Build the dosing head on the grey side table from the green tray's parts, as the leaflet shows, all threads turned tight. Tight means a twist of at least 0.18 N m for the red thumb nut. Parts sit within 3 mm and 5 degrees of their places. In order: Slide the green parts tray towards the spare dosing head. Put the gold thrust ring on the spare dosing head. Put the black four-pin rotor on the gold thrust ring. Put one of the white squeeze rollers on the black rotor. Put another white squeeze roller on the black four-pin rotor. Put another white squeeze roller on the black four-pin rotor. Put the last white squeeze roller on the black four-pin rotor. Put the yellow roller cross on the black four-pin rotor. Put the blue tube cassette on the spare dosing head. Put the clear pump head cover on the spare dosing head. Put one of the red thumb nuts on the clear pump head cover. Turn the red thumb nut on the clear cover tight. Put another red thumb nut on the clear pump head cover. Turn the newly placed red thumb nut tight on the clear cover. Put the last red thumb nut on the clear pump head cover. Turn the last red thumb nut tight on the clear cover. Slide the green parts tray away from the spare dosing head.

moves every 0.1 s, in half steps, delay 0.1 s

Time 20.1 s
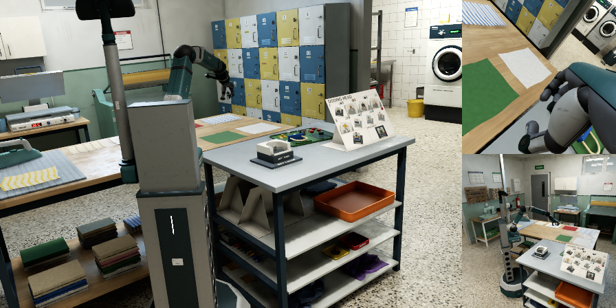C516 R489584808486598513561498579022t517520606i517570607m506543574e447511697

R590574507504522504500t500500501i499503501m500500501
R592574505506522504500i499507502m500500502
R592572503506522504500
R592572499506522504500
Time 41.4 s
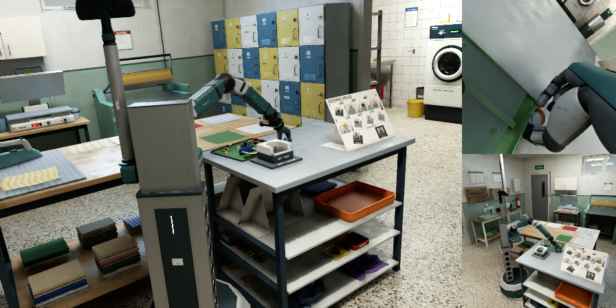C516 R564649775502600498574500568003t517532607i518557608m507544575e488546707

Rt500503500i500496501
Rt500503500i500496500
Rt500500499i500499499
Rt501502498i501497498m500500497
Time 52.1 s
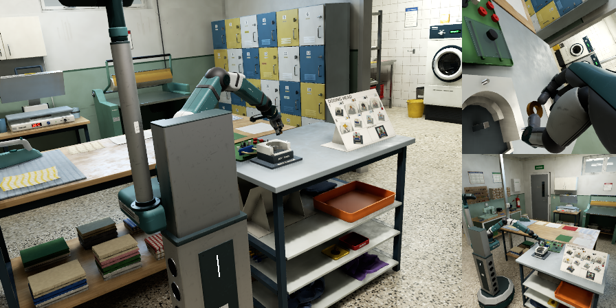C516 R551616721532595508529482594010t518529607i518563608m506544565e484533624

B468498533
B477499523
R500502500 B487499511
R502502500
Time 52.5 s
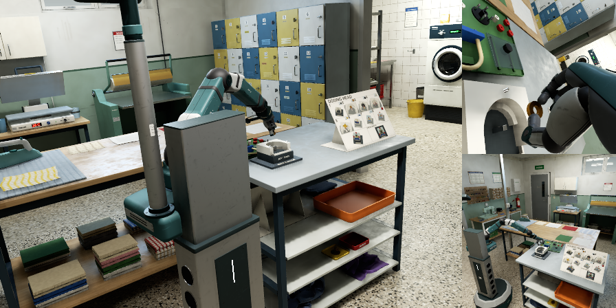C516 R544615719531595511521482596010t518529607i518563608m506544565e486533616

hold
hold
hold
hold
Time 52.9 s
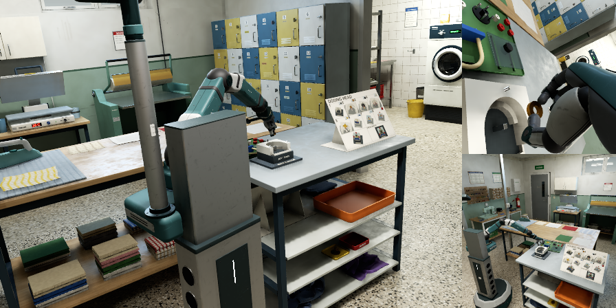C516 R545616719531595511521482596010t518529607i518563608m506544565e487533615

hold
hold
hold
hold
R502506498 B500500500
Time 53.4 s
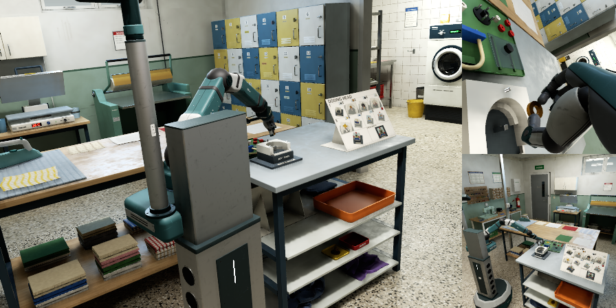C516 R544616719531595511521482596010t518529607i518563608m506544565e486533615

R502514496
R504520496500502502500
R504522496
R506532492498502502500
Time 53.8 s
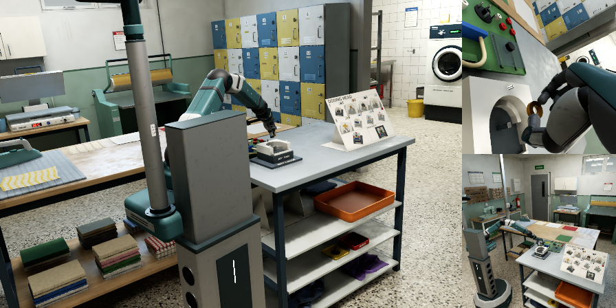C516 R544618719531595510521483596010t518529607i518563608m506544565e487534616

R508542490498502502500
R506544494498502502500
R504536496
R502520498
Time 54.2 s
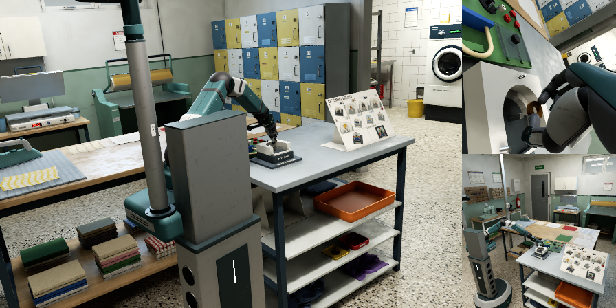C516 R546626717529595509523484596010t518529607i518563608m506544565e489537617

R500506498
hold
hold
hold
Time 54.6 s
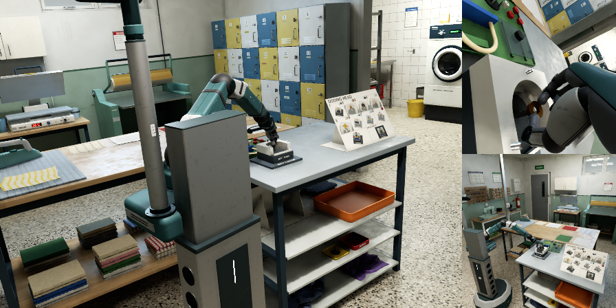C516 R546629717529595509523484596010t518529607i518563608m506544565e489538618

R498502498
R496506498
R496510498
R498512498
R500512500t501503497i500497499m500501499
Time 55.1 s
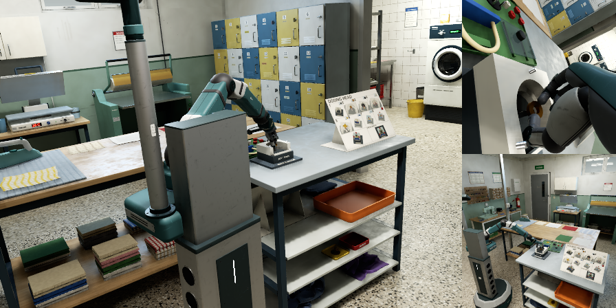C516 R545630717529595509523484596010t518529607i518563608m506544565e489538618

R502510500
R500508500
R500504500
Rt500501499
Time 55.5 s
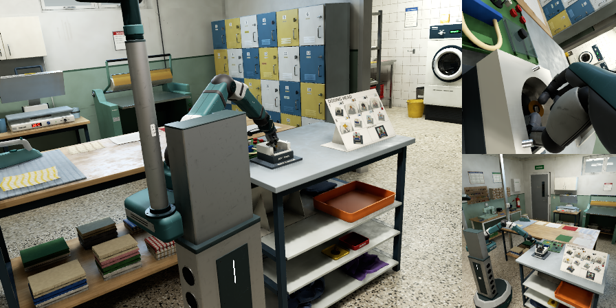C516 R546632717529595509523484596010t518530606i517565608m506545564e489539618

hold
Ri501496499
Ri500499500
Rt500499500i500501500
Rt500496501i500503500
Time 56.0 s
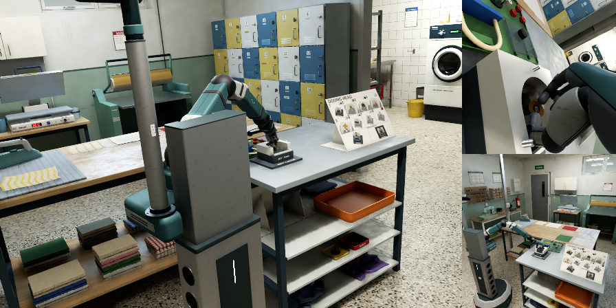C516 R546632717529595509523484596010t518530605i518565609m506545564e489539618

hold
Rt500498500m500499502
Ri500501500
hold
Rm500500501
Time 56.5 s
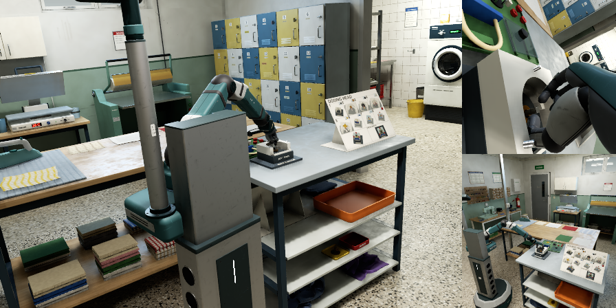C516 R546632717529595508523484596014t518527606i517568609m506544566e489539618

hold
Rt500499500
R500496500
R500484500
R498466500
R488452504500500502500i500500499m500500503
R470446514498498504500m500499505
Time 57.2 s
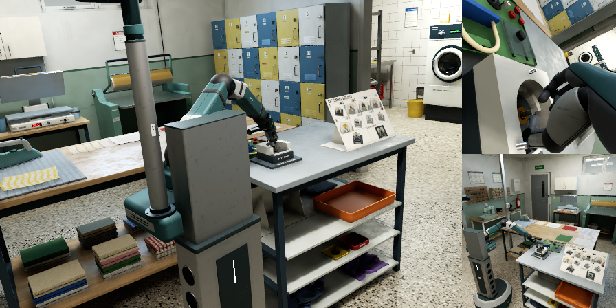C516 R545629717529595509523484596015t518526606i517568609m506544567e489538618

R442464526498494506500t499500500m500500506
R420488537496492508500t499500501m500500504
R406512539496490510500m500500503
R402524539496492510500
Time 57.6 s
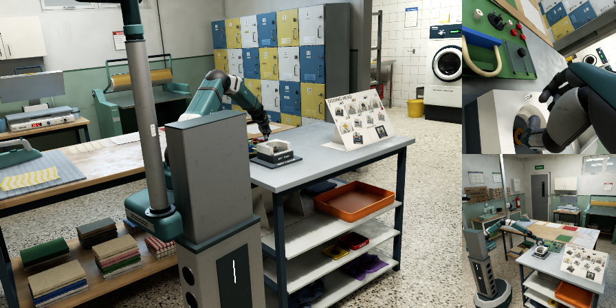C516 R535622721525596508520487597014t517526606i517568608m506544573e484535618

R402530535496492510500
R404530531494492510500
R410528527494492508500
R420524523496492506500
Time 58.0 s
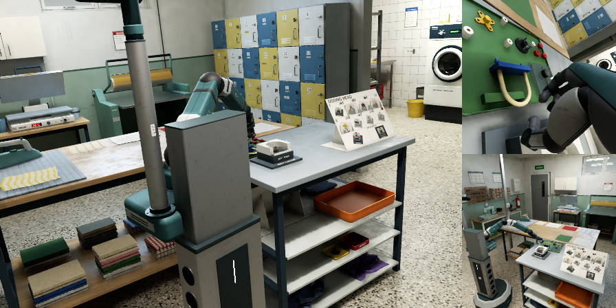C516 R515627728518598506515491598014t517526607i517568608m506543574e478537622

R434518516498494506500
R450516512498496504500
R472510506
hold
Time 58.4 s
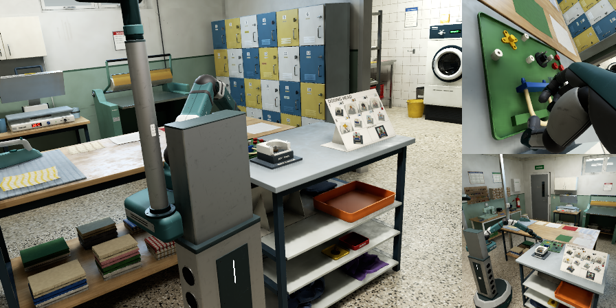C516 R501631732514599504511494599014t517526607i517568608m506543574e473539625

R496498500
R498498500
hold
hold
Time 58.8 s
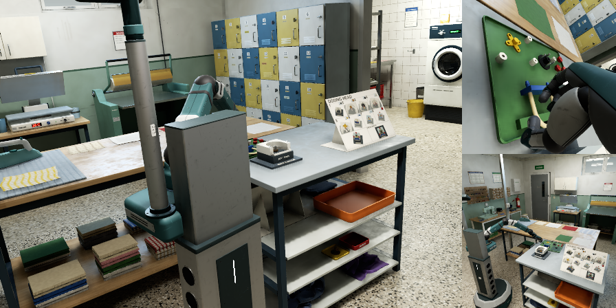C516 R500632732514599504511494599014t517526607i517568608m506543574e472539626

B502500498
B510500494
B520500487
B532499480
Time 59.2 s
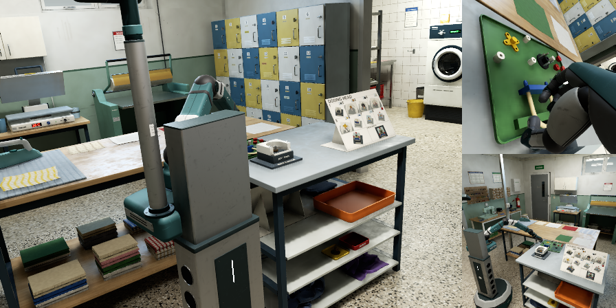C516 R501632733514599504512494599014t517526607i517568608m506543574e472540627

B541499474
R502500500 B550499469
B557498465
B564498458
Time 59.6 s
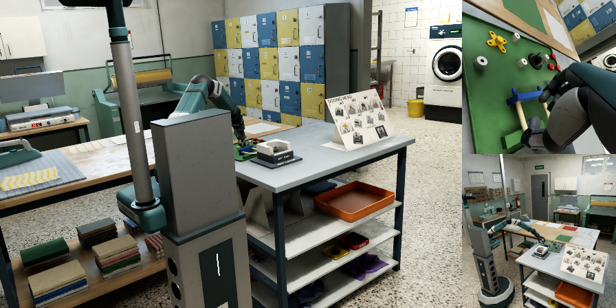C516 R504632743514599503520494598014t517526607i517568608m506543574e468539638

B568497456
R500502502 B570497455
B570497454
B570497456
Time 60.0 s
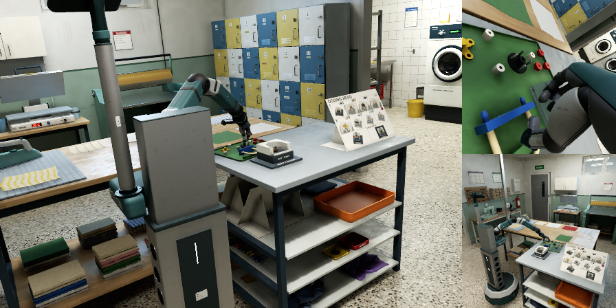C516 R512632758514599501533494594014t517526607i517568608m506543574e462540658

B567497457
B562498460
B555498464
B547498469
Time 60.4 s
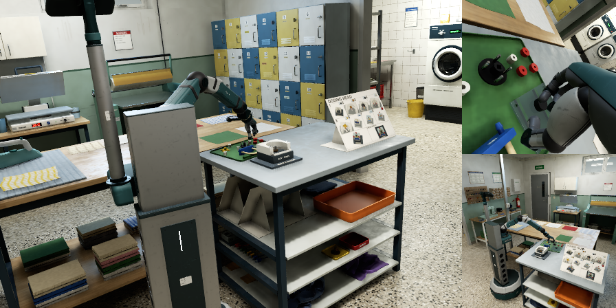C516 R521632772514599499544495590014t517526607i517568608m506543574e459540679

B538499474
B528499483
R498498500 B517500490
hold
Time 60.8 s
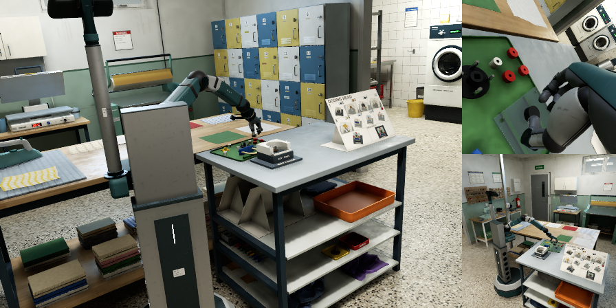C516 R527632779514599498550495587014t517526607i517568608m506543574e459540692

hold
hold
hold
hold
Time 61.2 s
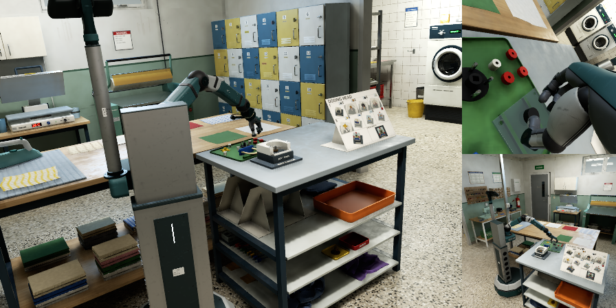C516 R526632780514599498550494586014t517526607i517568608m506543574e459540693

hold
hold
hold
hold
R500488500
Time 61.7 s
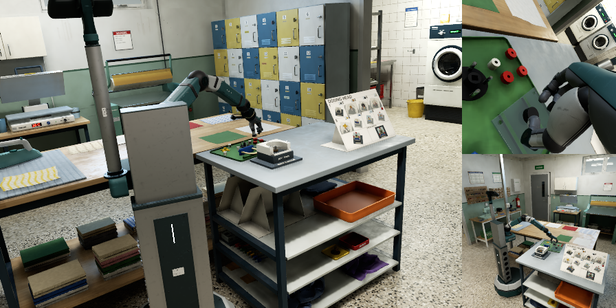C516 R527632779514599498550494586014t517526607i517568608m506543574e459540693

R500474500
R500464500
R500464500
R500474500
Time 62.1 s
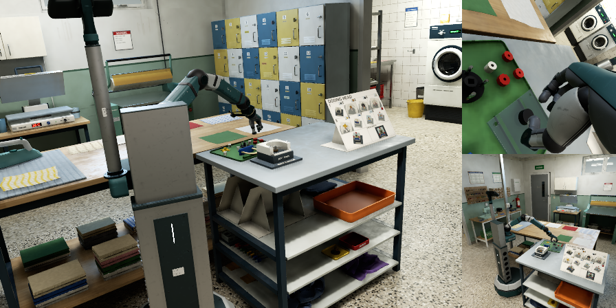C516 R527628779514599498550494586014t517526607i517568608m506543574e458538692

hold
hold
hold
Rt500500501i499501502
Rt501494509i498508511
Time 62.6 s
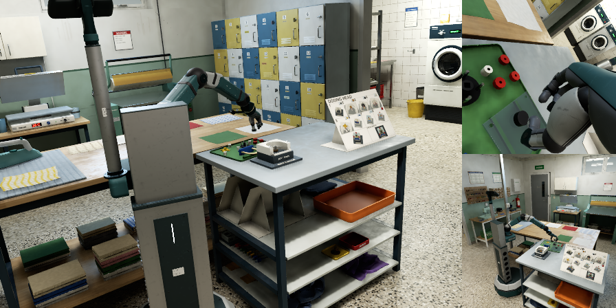C516 R527624779514599498550494586014t517526607i517568608m506543574e457536691

Rt500481517i497522517
Rt500469515i499530513
Rt500470507i500524505
Rt499480500i501513499
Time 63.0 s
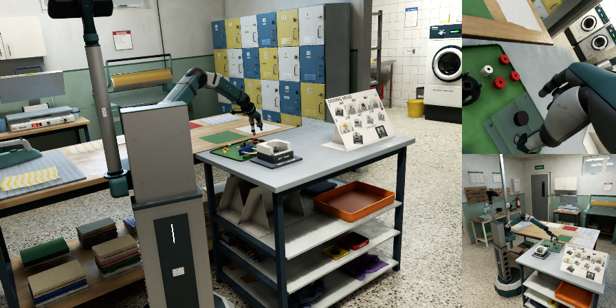C516 R527624779514599498550494586053t517502624i514596625m506543574e457536691

Rt498491499i501506499
Rt498496499
hold
Ri500501500
hold
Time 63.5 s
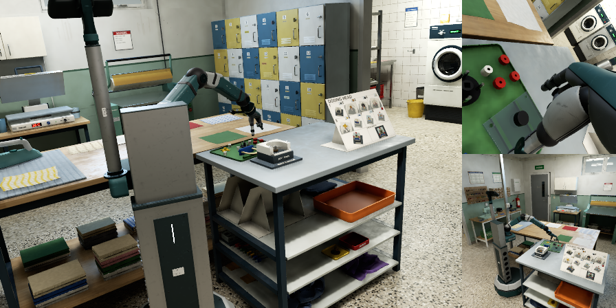C516 R527624779514599498550494586071t516488623i516605624m506543574e457536691

R498492500t499516502i499487502
R496478502i499489502
R484478512500498502500t500514500i500488500
R464494528500498504500t500509499
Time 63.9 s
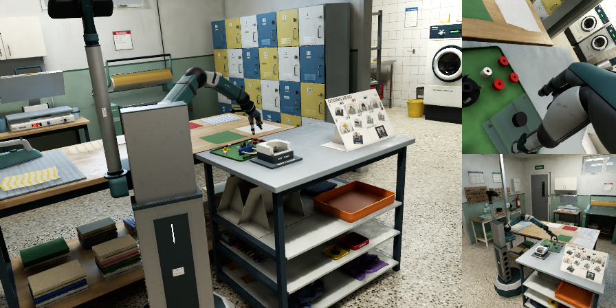C516 R526622780514599498550494586051t515502625i515592627m506543574e457536691

R448514538498496508500t500510500i500498498
R442528542498496508500t500513500i500493499
R442532540500496508500t500512500i500488500
R448532534500496506500t500510500i500488500
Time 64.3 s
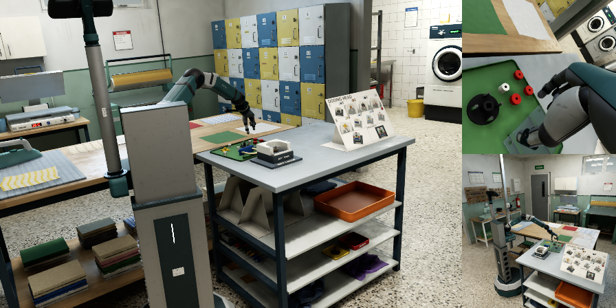C516 R516625787509600498548498588035t515515625i515585625m506543574e454537694

R458526526500498506500t500508500i500488500
R468520520t501500500i500497500
R480512512500498502500t501513497i501484497m500500498
R490504506t500501500i500496500m500501500
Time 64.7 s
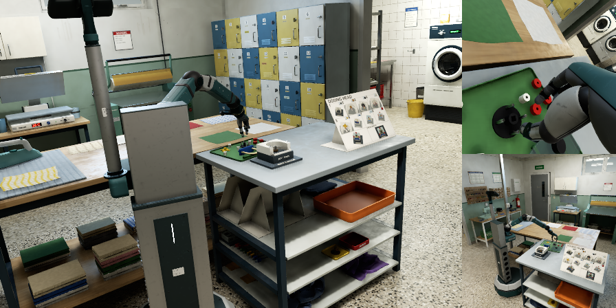C516 R508630792506600498547499588022t515522624i515574625m506543574e452540698

Rt501514497i502485497m500500499
Rt499497501i499502501m500500501
Rt501509498i501491498m500500499
Rt499494502i499506502m500500501
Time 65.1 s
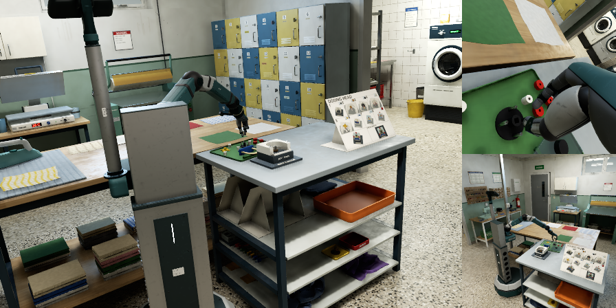C516 R507631793506600498546500589009t516530623i516564624m506543573e452540699

Ri499505501
hold
Rt500497500
hold
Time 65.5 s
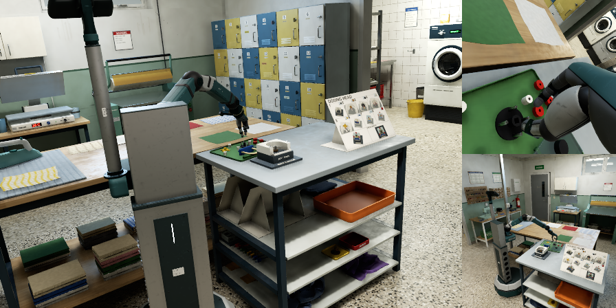C516 R507630793506600498546500589015t515526625i515568625m506544574e452540699

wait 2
R500518500
R502534500
R502544500500502502500
R502542500
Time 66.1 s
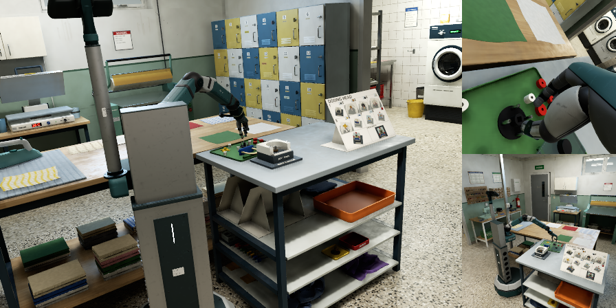C516 R507634793506600497546500589016t515525624i515568625m506544574e452542700

R502536498
R500530498
R500524500
R500518500
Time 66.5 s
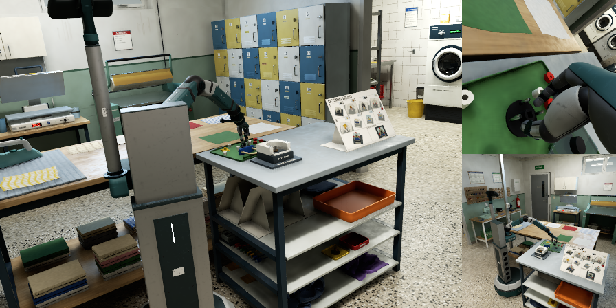C516 R508641792505600497547500588016t515525624i515568625m506544574e453546701

R500510500
hold
hold
hold
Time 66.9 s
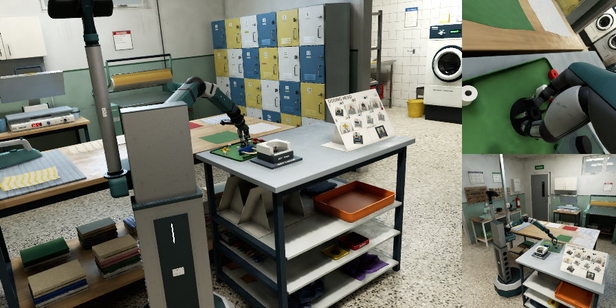C516 R508644792505600497547500588016t515525624i515568625m506544574e454547702

Rt500505500i500495500
hold
Rt500505500i500495500
Rt500504500i500495500
Rt500504500i501495500
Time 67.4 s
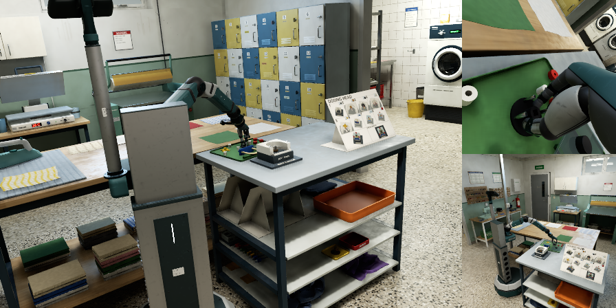C516 R508644792505600497547500588009t515530624i515564625m506544574e454547702

Rt500499500i500499500
Rt500503499i500496499m500500499
Rt500505498i500495498m500500497
R500500500500504502500t501507498i501494498
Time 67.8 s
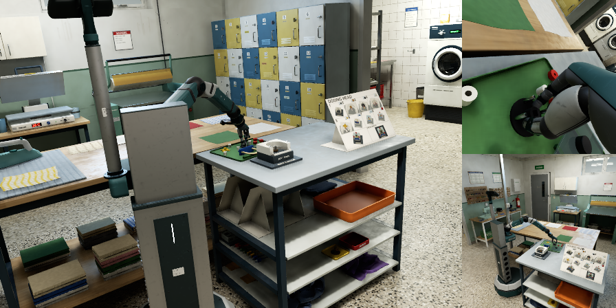C516 R508644792505600497547500588008t515530625i515562626m506544574e454547702

R500498498504512508500m500500497
R502498498508522512500m500500497
R504498496510526516500m500500497
R504500496512530516500t500505499m500500497
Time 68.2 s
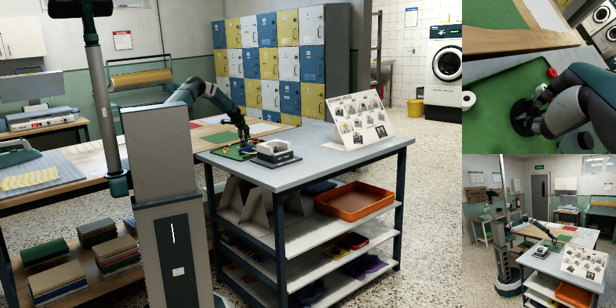C516 R507644792500600500554500584006t515531624i516561625m506544570e454547702

R504500498514530516500
R502500496516530516500
R502500496516530516500
R502502496516530516500
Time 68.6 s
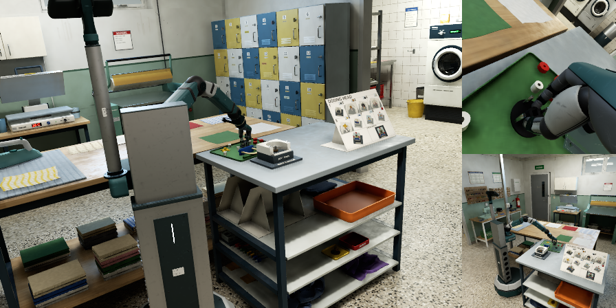C516 R508644792489599511570500571007t515531624i516561625m506544568e454546701

R502502496518528514500
R502500494520528514500
R500500494522528512500
R500502494522526512500
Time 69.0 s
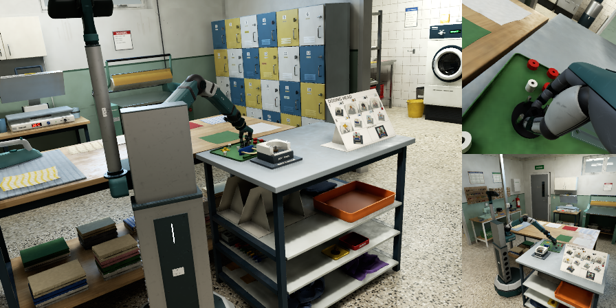C516 R508644792482595527584500555006t515531624i516561625m506544567e455544699

R500504494522524512500t501506499m500500499
R500504494524524512500
R500502496528524510500
R500502496528522510500
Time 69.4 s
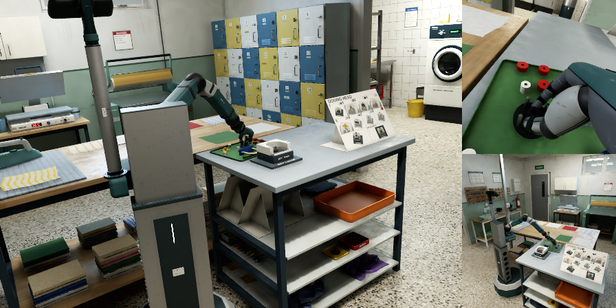C516 R508644791481587545592500539006t515531624i516561625m506544567e455542698

R498504496528520510500
R498504496526516508500
R500504496522512506500
R500502496516508504500
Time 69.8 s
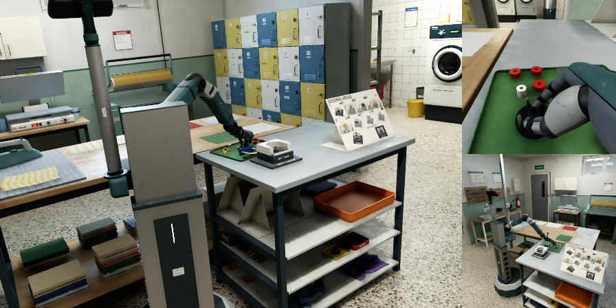C516 R508644791484575564597500525006t515531624i516561625m506544567e455543698

hold
hold
R500502500500500500500t501505499i500496499
Rt501504499
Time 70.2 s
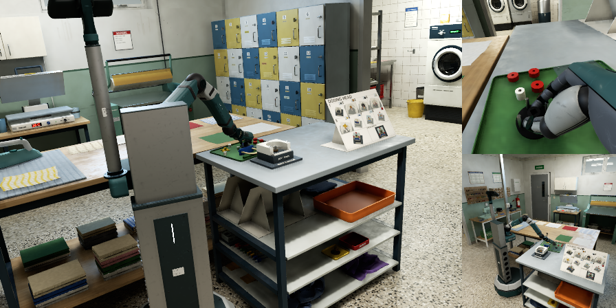C516 R508644791485570570598500521006t515531624i516561625m506544567e455543698

R500494500m500500501
R500480498t501505499
R508464490500502500500
R522456474498504500500
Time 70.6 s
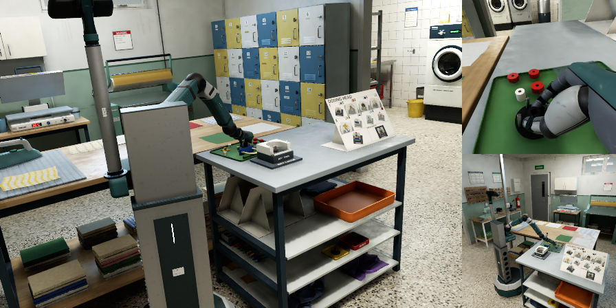C516 R508643791485570570598500521006t516531624i515561625m507544567e455542698

R536456454498508500500
R548458438496510500500
R554458426496512500500
R555462418496514502500
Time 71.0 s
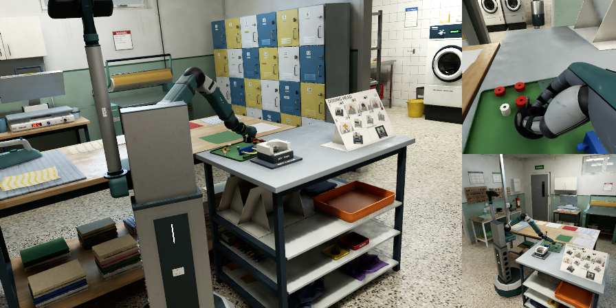C516 R515634782489571569599500516006t516531624i515561625m507544567e455535692

R553464414496516502500t501505499i501495499m500500499
R553466412496516502500t501506498i501494498
R549466410496514500500t501507498i501493498m500500498
R547464408494514500500t500508498i501492498m500501498
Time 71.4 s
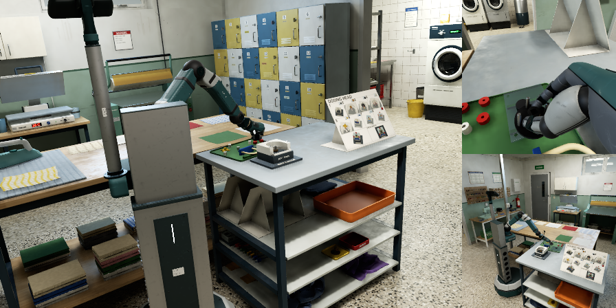C516 R526626765495573568600502505006t516532624i516561625m507544567e457527682

R543464406494514502500m500501498
R541464406496516502500t500510497i501491497m500501498
R537464404496516502500i502490497m500500498
R535464404496516502500t501510497
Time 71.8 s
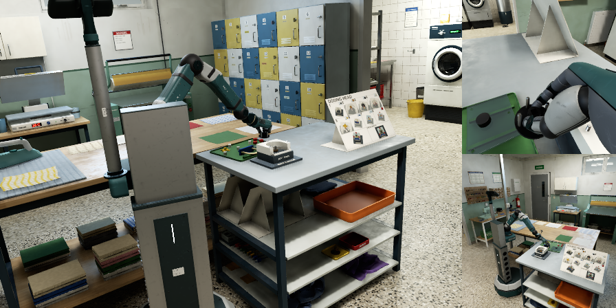C516 R535619746502575566600502494006t516532624i515561625m507545564e456520671

R531466404496514502500
R525470408494514502500i501490497
R521480418496512502500
R516492430496512502500
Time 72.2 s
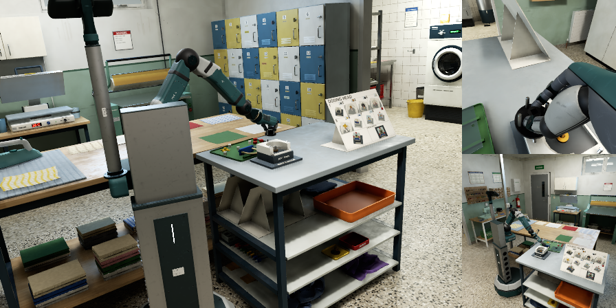C516 R542612727508577563599503483005t516532624i516561625m507545563e453514662

R512506450498508502500
R508518472
R504522490
R500514496500500500500
